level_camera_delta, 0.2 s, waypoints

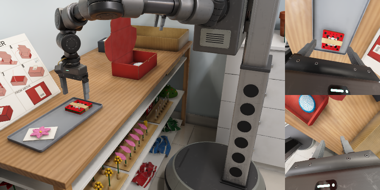R 90 320 1574, -18 98 9, -49 -17 86, 50. L -269 449 937, 1 100 0, -88 1 48, 99. Base. Camera 1283, 0 44 90, 100 1 0

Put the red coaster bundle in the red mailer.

R500500500 L501503502500499500500 B500500500
